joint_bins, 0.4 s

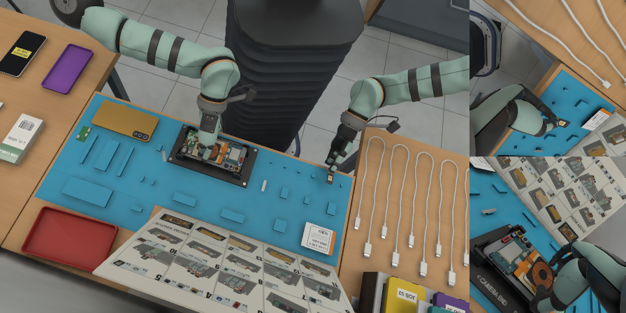R joints 29 58 -65 126 39 -101 129, 360 -233 43, 0 0 -100, 94 -34 0, 23, tips 13 15 90, 14 64 91, 6 36 62. L joints 69 38 -117 108 -1 -60 -43, 431 65 40, 86 -51 -6, 9 4 99, 0, tips 14 -35 104, 14 -44 105, 5 -38 52. Torso joints 306. Base. Camera 647 -244 724, -36 10 -93, 7 99 8

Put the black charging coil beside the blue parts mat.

132 130 136 131 149 121 128 72 128 128 128 128 128 128 128 128 128 128 128 128 128 128 128 128 0 128 128 128 128 128 128 128 128 128 128 128 128 128
